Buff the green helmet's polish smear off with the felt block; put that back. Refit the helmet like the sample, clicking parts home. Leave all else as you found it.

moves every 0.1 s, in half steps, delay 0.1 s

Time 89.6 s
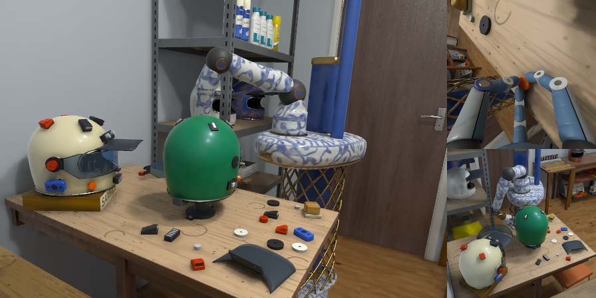C512 R515602552557574466435567537016t500488643i518505646m483505646e496480549

R483478510
R476468514
R474466515
R479472512e505486502
R488486508e503496496
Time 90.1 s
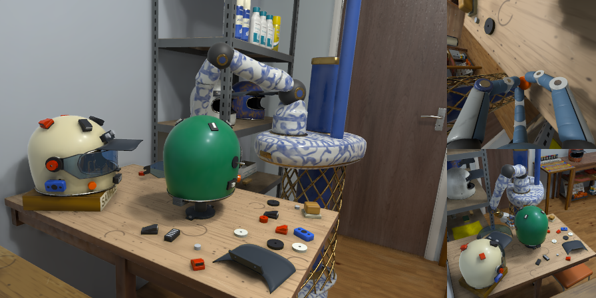C512 R509596555557575466435567537016t500489642i518505646m483505646e497476551

hold
R500500500
hold
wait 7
R496488497495496503500
R492472493487490506500
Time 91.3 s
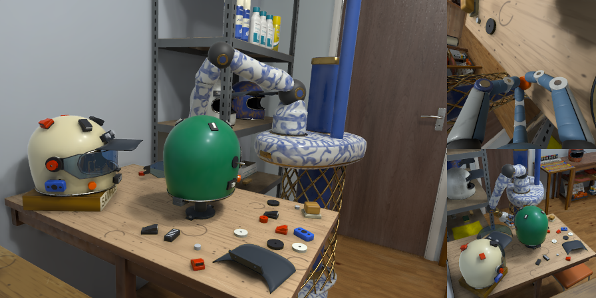C512 R508595556557574466435567537016t500489642i518505646m483505646e498476550

R484452485479480512500
R476436478471472518500
R471434476466468523500
R469440477463466524500
R466450476463464524500
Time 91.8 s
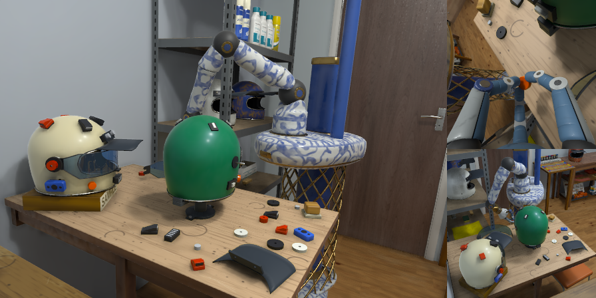C512 R503582552554575461422562509016t500489642i518505646m483505646e502464554

R466458476463464524500
R467468478464464526500
R468476480464466526500
R467486478464466526500e495500518
R468494480466466525500e492508515
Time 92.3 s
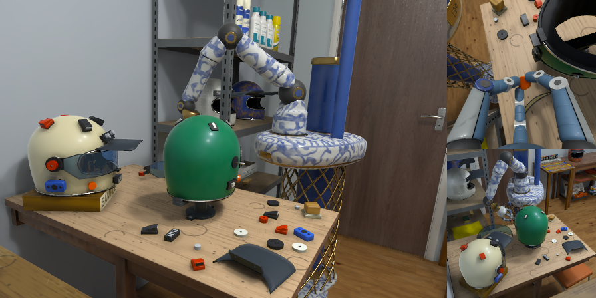C512 R495571545550573454414537464016t500489642i518505646m483505646e505457561

R469500482466466527500
R470502483465466528500
R472508482465466528500
R472514482465468528500
R474516483465468528500
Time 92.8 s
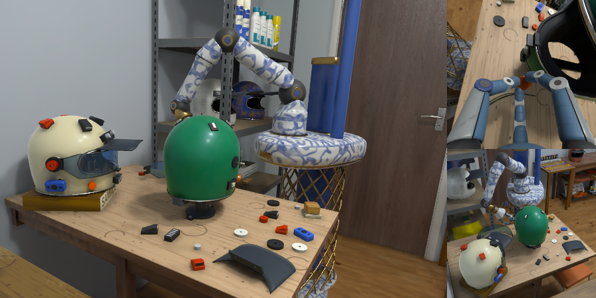C512 R486571540549570447427499432016t500489642i518505646m483505646e502461567

R476516487465468528500
R478518486465466528500
R479520488465466528500
R481520487465468528500
R483518488463470529500e483536519
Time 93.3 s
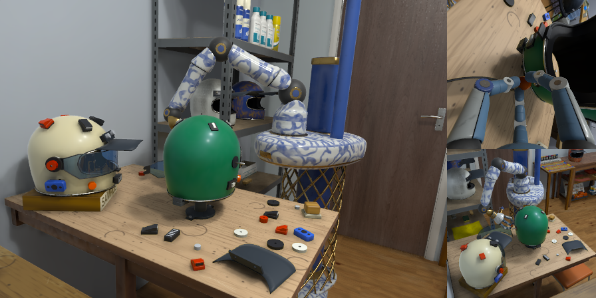C512 R480575536549564441456459420016t500489642i518505646m483505646e496469573

R486514489463470529500
R489512490463470529500
R491508491463470529500
R496504491464474526500
R499502494474482519500
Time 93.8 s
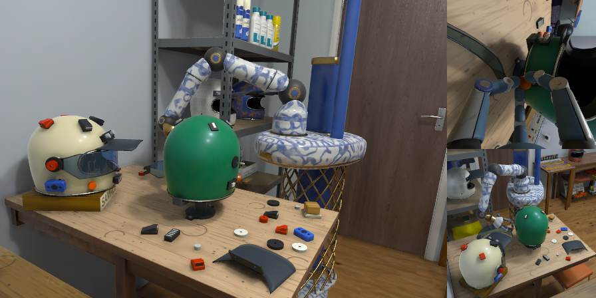C512 R476579533551556434494426433016t500489642i518505646m483505646e492479579

R498500496484488512500
hold
hold
hold
hold
hold
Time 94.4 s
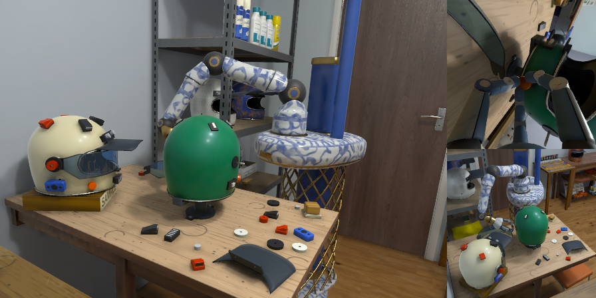C512 R476579532552552432508418443016t500489642i518505646m483505646e491482582

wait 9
R503498496498500501500
R505496491497500499500
R506494484
R506492480497500499500
R507494481
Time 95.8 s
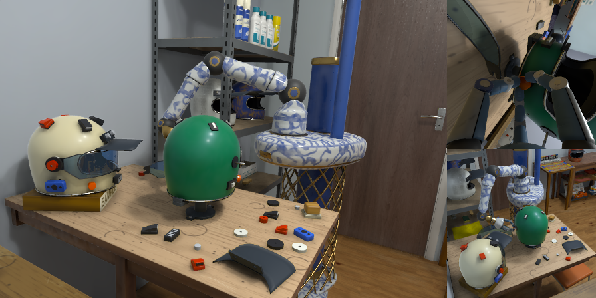C512 R477578529553550432507417444016t500489642i518505646m483505646e491481582

R507496488
R505498491
Ri488498495
hold
hold
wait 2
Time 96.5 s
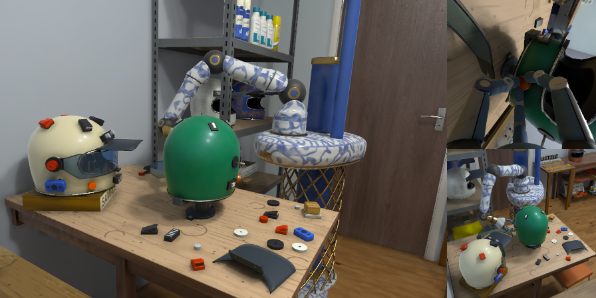C512 R478577527553550431507417445015t500489642i517504645m482504646e492480581

hold
R505498496
R505496491t500506497i480494490m521494489
R505492487t500515491i469488479m532488478
R507492483t500518488i465487473m536487473
R509492482i465489474
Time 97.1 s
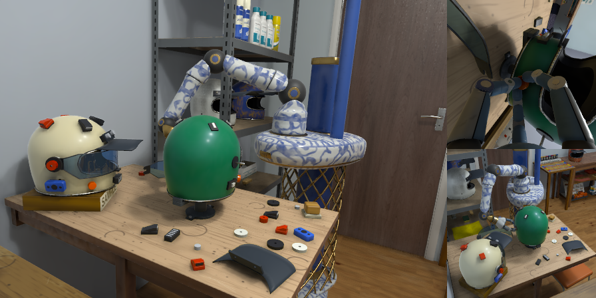C512 R478576526552550431507417445012t500491641i517500644m483500644e492480580

R509492482m535491475
Rm535490474
hold
hold
R506500495496500497500t500510494i481494489m519494489
R504506503t500501500i499500500m501500500
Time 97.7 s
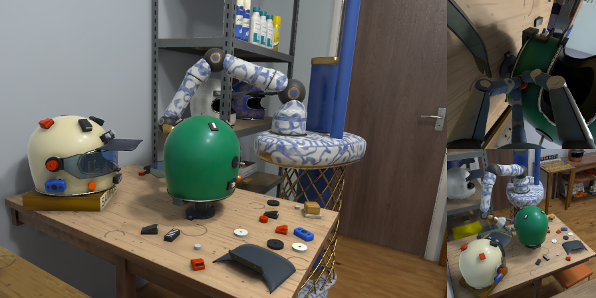C512 R478576526552551432508418444012t500490641i516499644m484498644e492478580

R503508505t500499500i501500500m499501500
R501506506t500497501i501500500
R498504510t500496501i501500499m500500499
R495504513t500496500i501501499m499500499
R493502517t500493503i504506501m497506501
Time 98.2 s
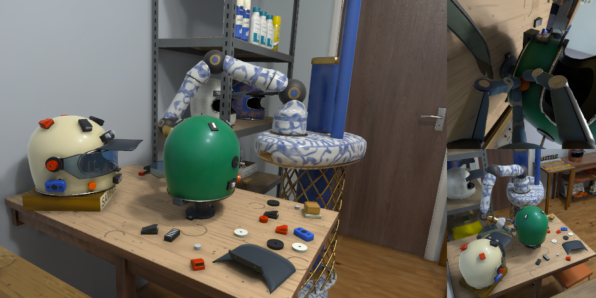C512 R478577527553550431507417445018t500489641i519500644m480501645e492481581

R491500518t500491504i503509502m497509502
Rt500491504i502509502m498509502
R497498504t500493502i501507501m499506501
Rt500496501i501504501m500504501
hold
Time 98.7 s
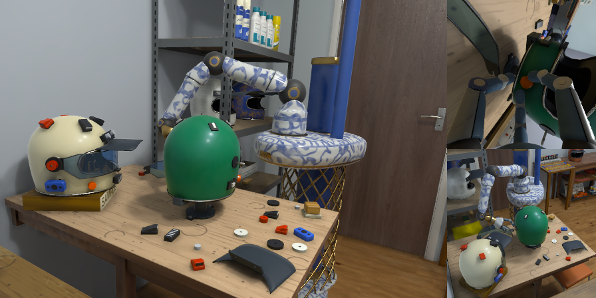C512 R476577530553549431507417445031t500477646i521510646m478510646e491482583

R498498501t500496501i503503501m498503501
R489490501501502502500t500490501i508505501m493505500
R477478502500502504500i508505500m492505500
R456456505500504509500
R439436507501508511500i502502500m497502500
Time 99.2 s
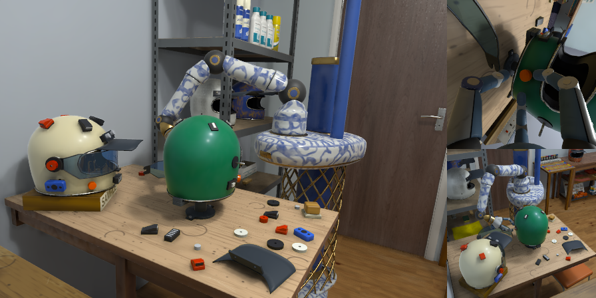C512 R473574531551551431508417445050t500467647i529516647m472516647e492480583

R431420504502510513500e518456496
R433414499502510514500
R439410493504510518500
R444406489505510520500
R456404481506510522500
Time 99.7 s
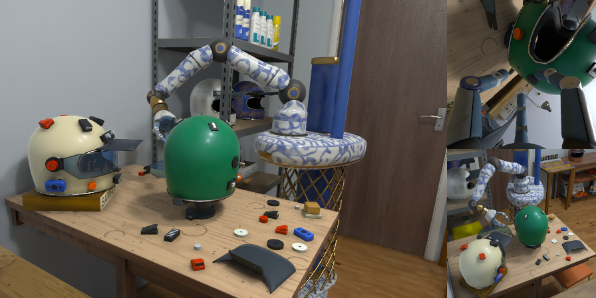C512 R455552531537559428514420441053t500466647i530517647m470517647e497469582

R465400472507508523500
R477398462508508525500
R491402453508506527500
R507406446510504531500
R524412438513502532500
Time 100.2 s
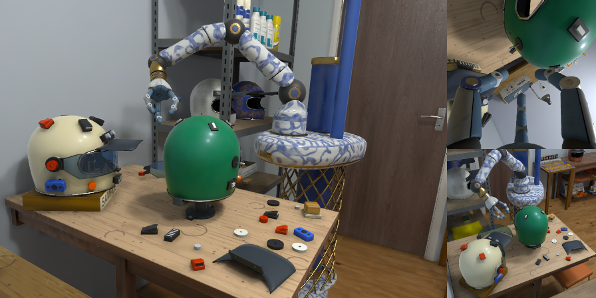C512 R448526521517571431528430435053t500466647i530517647m470517647e509450577

R538422431515500533500
R549432426516498534500
R561446424519496535500
R570456423521494534500
R576470422520490533500
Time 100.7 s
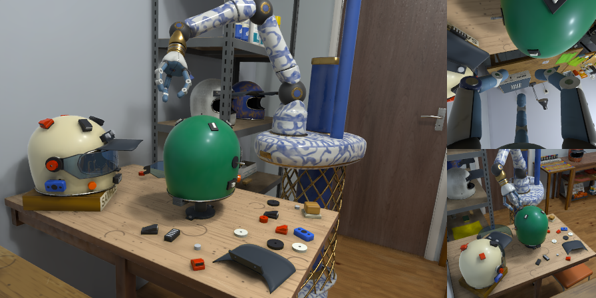C512 R460508502493582443548453426053t500466647i530517647m470517647e533432569

R580484422522488532500
R586498424524486533500
R588508425525486534500
R586520430524484533500
R586532435526482532500
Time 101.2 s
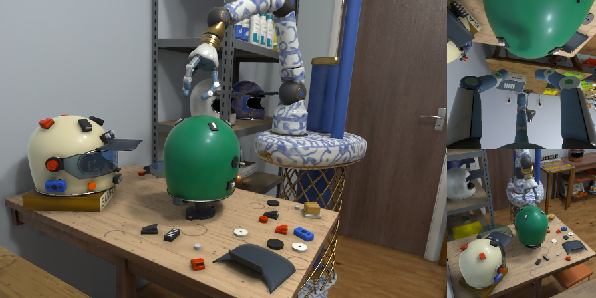C512 R482507482473587459566486426053t500466647i530517647m470517647e552426563

R583546441528482531500
R582556443528482531500
R577564448526482532500
R573572454527482529500
R567582459527482529500
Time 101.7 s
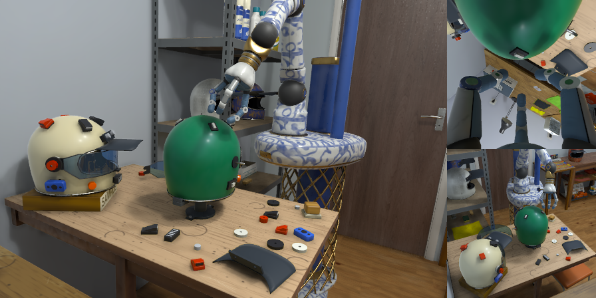C512 R503521468454585475576523439053t500466647i530517647m470517647e558427551

R561588465526482527500
R555594472527484525500
R551596478526484523500
R545602483526484523500
R539604488526486521500
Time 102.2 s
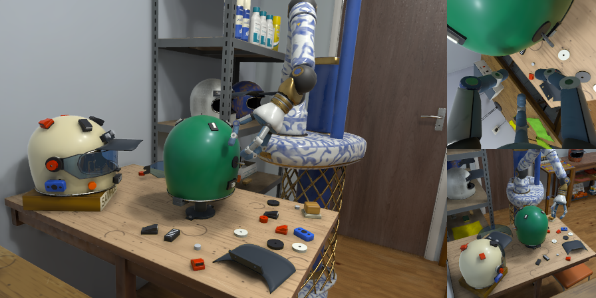C512 R518546460438577487575554461053t500466647i530517647m470517647e563439527

R534606493523486520500
R530608497523486520500e543588422
R524610500524488517500e543596428
R521608501523490516500e537602438
R516608506521490517500e531606448
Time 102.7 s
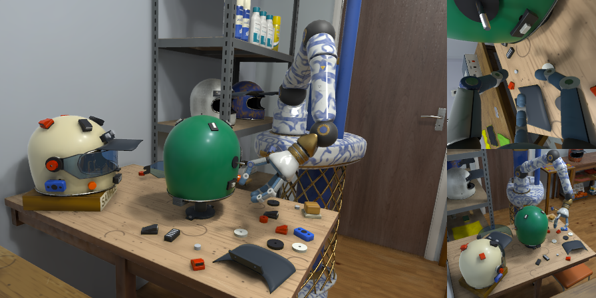C512 R526575458426567496566573484053t500466647i530517647m470517647e573461505

R512600507520490515500
R507574506513492509500
R504544505507496506500
R502520504504498503500
hold
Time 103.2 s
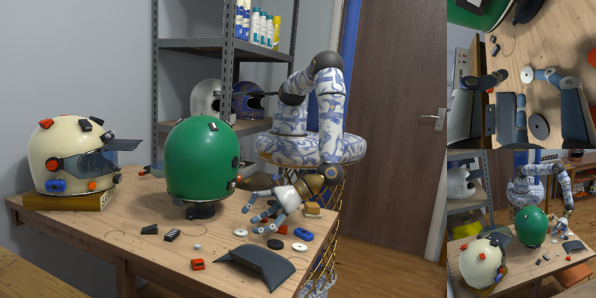C512 R528595460419559500559581499053t500466647i530517647m470517647e578484496

hold
hold
hold
R492504502
R485508501
R473516499499500498500
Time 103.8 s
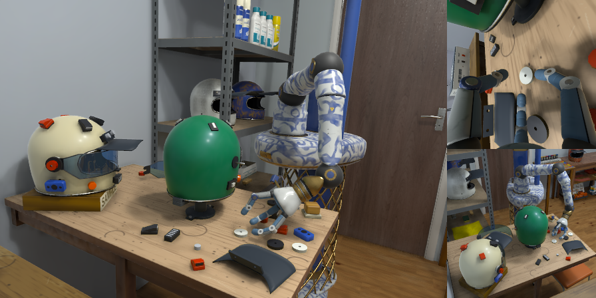C512 R527596460419559500559581499053t500466647i530517647m470517647e578485495

R466520498
R469520499
R476516500
R485510501
R491506500
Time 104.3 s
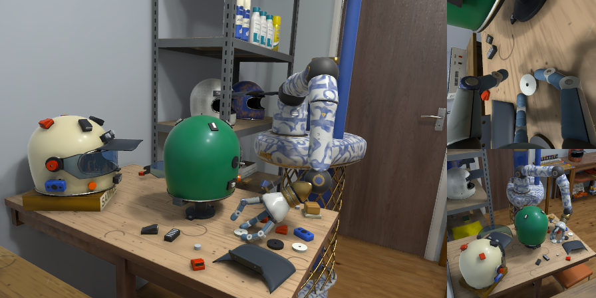C512 R520600460420559499559580499052t500466647i529516647m470516646e575489494

hold
Ri501503500
R498502501m499504500
Ri501504501m499504501
Rt500504500i498502501m502502501
Rt500506500i496500501m504500501
R498504501i495499500m505499500
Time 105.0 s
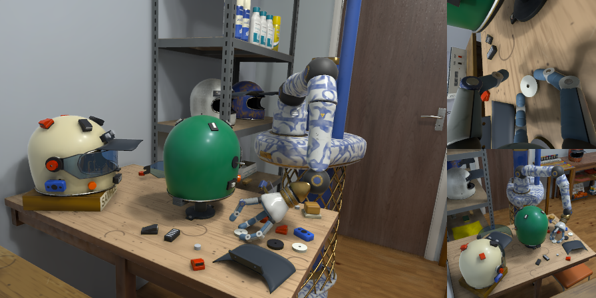C512 R520601460420560499560580499049t500468647i529515646m471515646e574490494

Rt500506500i495499500m505499500
Ri495499500m505499500
Rt500503499i496500499m504500499
Rt500504498i492497497m508498497
R503498501t500507496i488495495m513495495
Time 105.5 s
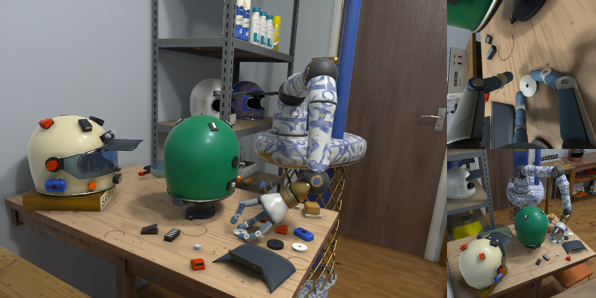C512 R519601460420560499560580499039t500475646i526513647m474512647e574490494

R509494500t500506497
R524482500m512496496
R536472501t500501500
R536472501
R529478500
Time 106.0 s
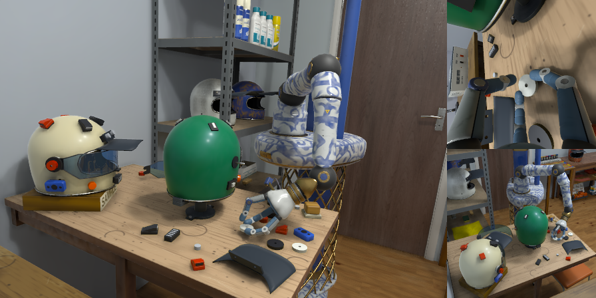C512 R525597460420560499560580499032t500482643i525510646m475510646e576487495

R515488499
R506496499
hold
hold
R500486504
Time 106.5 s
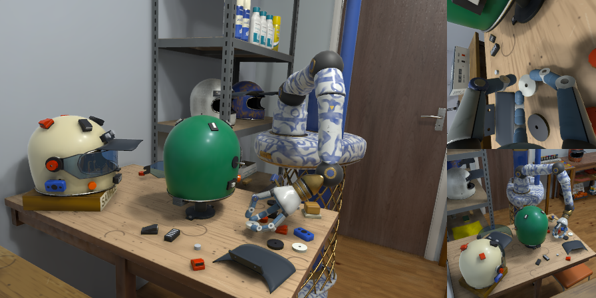C512 R528595460420560499560580499032t500482643i525510646m475510646e578484496

R502466508
R502436514497498499500
R504414518496498500500
R502398523496498500500
R501392526496498500500
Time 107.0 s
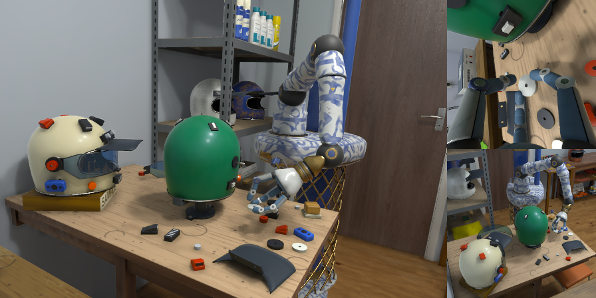C512 R529580463420560497560580498032t500482643i525510646m475510646e579472500

R499392527496498500500
R498394528496498500500
R494392529495496498500
R490394531495496498500
R487394533493498499500
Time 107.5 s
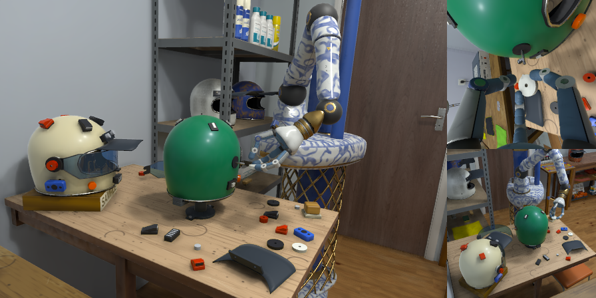C512 R528551470421561490561579496032t500482643i525510646m475510646e577447518

R484396536493496499500
R479400539492496497500
R473400542489496496500
R465404543488494497500
R459410548487494495500
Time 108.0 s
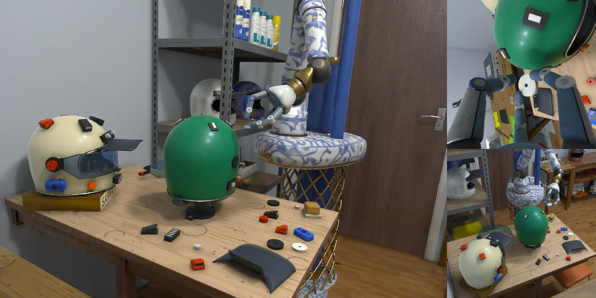C512 R523524480424562481564576492032t500482643i525510646m475510646e573428546

R450418553485492492500
R440426555482492491500
R429442560478490491500
R421458562476488487500
R412480562472486482500
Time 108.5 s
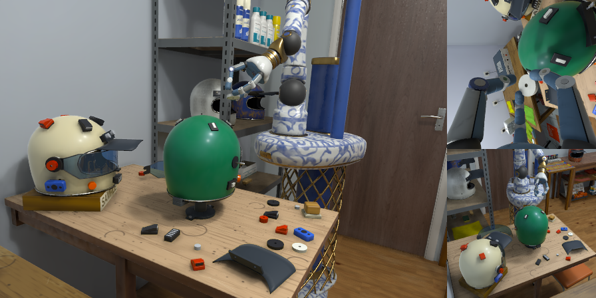C512 R507505495431563464571569485032t500482643i525510646m475510646e571422580

R412496557472486482500
R427506546475488485500e494502520
R445512533481492487500e469502519
R455516526484492490500e438512543
R453518527484492490500
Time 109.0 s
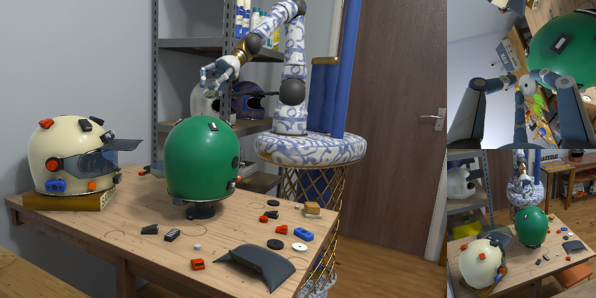C512 R488504506445561443581555480032t500482643i525510646m475510646e569424593

R444532531480490485500
R434546534478490482500
R430562534474486479500
R427570533471484476500
R429580532471482472500
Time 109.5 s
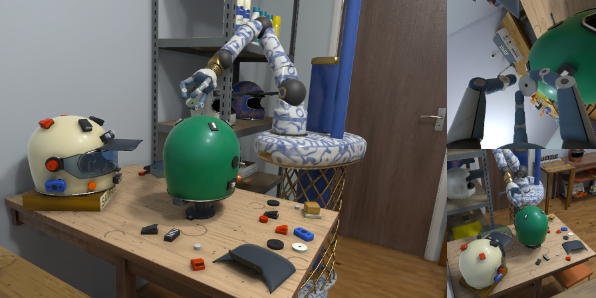C512 R472516513463554425591536481032t500482643i525510646m475510646e540439617

R431586528470482470500
R491502504500500500500
R496500500
hold
hold
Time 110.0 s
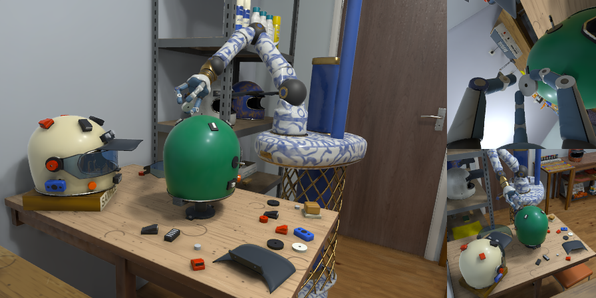C512 R470518514466552422592534482032t500482643i525510646m475510646e533445620

hold
hold
Re506490488
Re509478478
Re513470467
Re516464455
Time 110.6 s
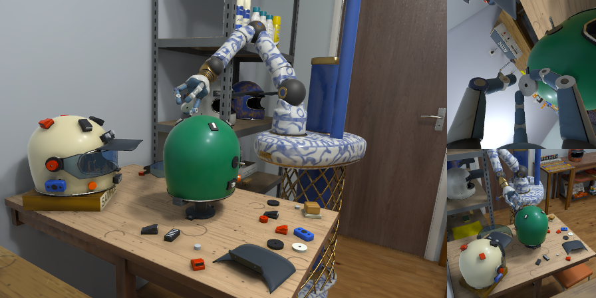C512 R469518514466552422593533482032t500482643i525510646m475510646e534443618

Re522456439
Re526452424
Re526456419
R500498500e518474445
Re509490476
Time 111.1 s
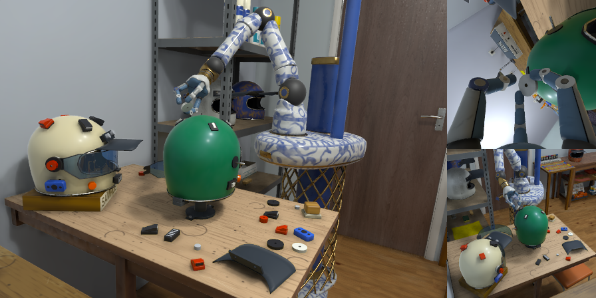C512 R470518514466552422592534482032t500482643i525510646m475510646e539433602

hold
hold
R500490500504498505500
R500480500510494511500
R502466499517488523500
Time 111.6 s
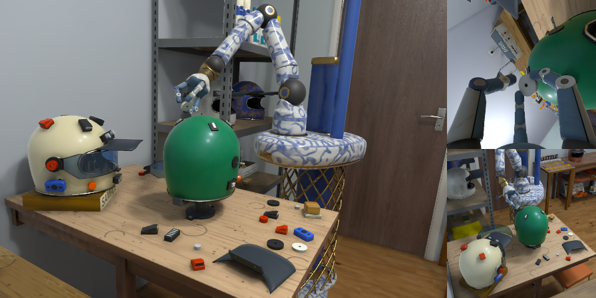C512 R469517514466553423592536484032t500482643i525510646m475510646e542431598

R501452497526482532500
R505448496533480533500
R509454496538480533500
R511464495539480530500
R513472494542480527500
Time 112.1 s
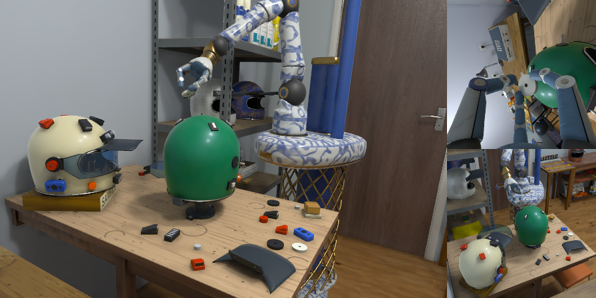C512 R471505514461563433578561512032t500482643i525510646m475510646e559423580

R510482498546480522500e556502427
R508492498549482519500e541506443
R504504503550486512500e530510442
R502516508552488506500
R496532515553492499500
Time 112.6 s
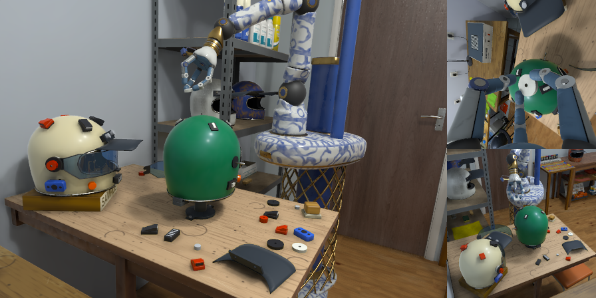C512 R473504514459581458563558551032t500482643i525510646m475510646e573424560

R489546523552496493500
R482562531550502483500
R477576535543508475500
R473586542530512466500
R474584543518514463500
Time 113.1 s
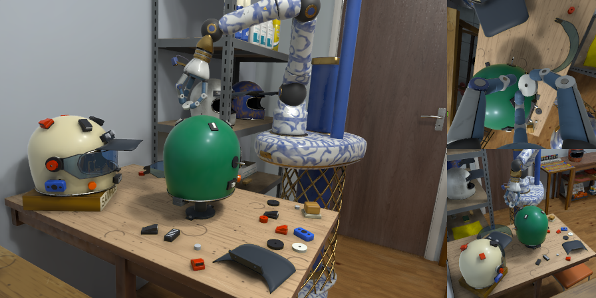C512 R470520523472596497568522570032t500482643i525510646m475510646e567434533

R482554531509510476500
R494518512
R503500501500502500500
hold
hold
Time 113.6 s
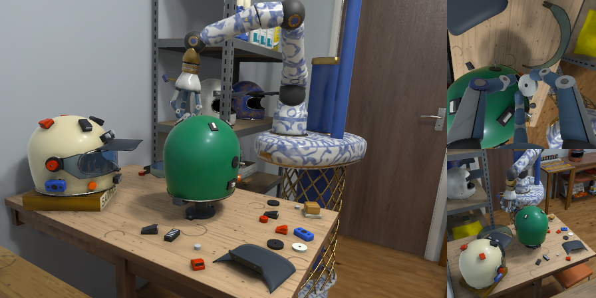C512 R467530528486599504575507566032t500482643i525510646m475510646e553443525

hold
hold
R500498500
R500496500
hold
hold
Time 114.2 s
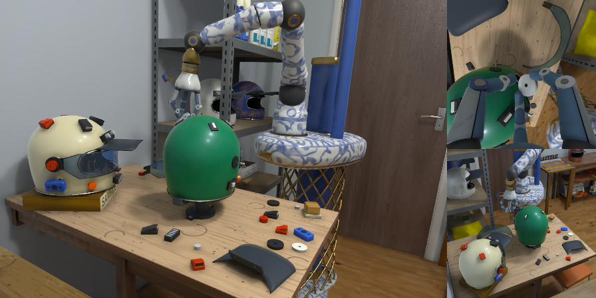C512 R467530528486599504575508566032t500482643i525510646m475510646e553443525

hold
R497512504497502495500
R492526506494506487500
R484548512487512477500
R480564514480516467500
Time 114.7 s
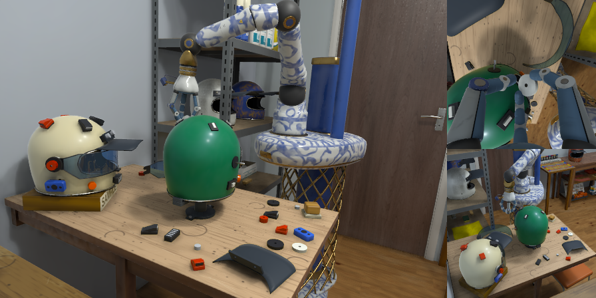C512 R466533528493600502577505563032t500482643i525510646m475510646e549444525

R478564510472520465500
R477554507465522468500
R479542501460522472500
R478532495457522474500
R478524491454522478500e427536546
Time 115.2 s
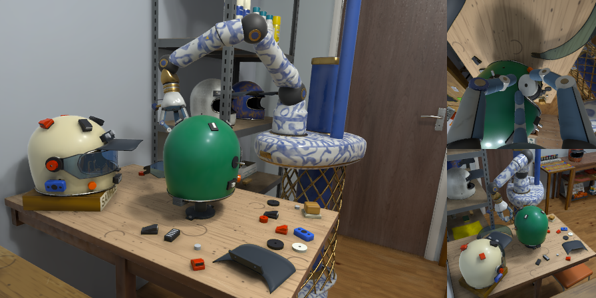C512 R461548529519594472587496549032t500482643i525510646m475510646e524454531

R479518488453522480500
R481514487452522483500
R481512487452522483500
R481512487452522483500
R482514486452524483500
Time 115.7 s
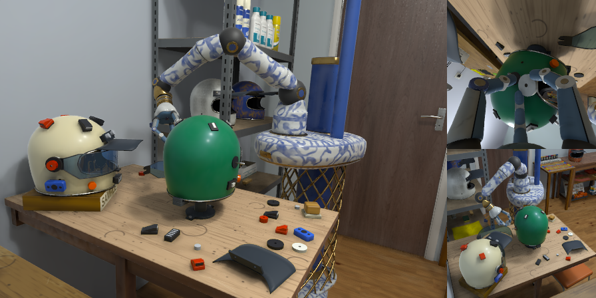C512 R456551525525570433595497532032t500482643i525510646m475510646e507464544

R488516488454524482500
R490516489454524482500
R492518488456524481500
R493518490461522483500
R497514495472516487500
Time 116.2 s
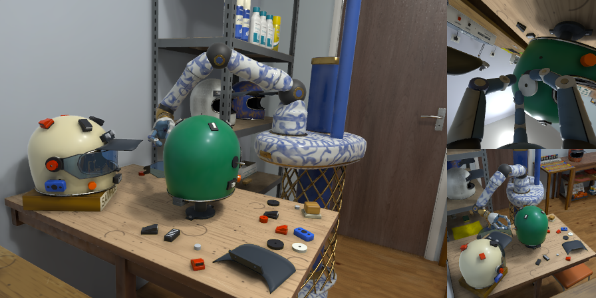C512 R452555521517532407598490514032t500482643i525510646m475510646e496476557

R498510496482510491500
R501504497491506495500
hold
hold
R500500500
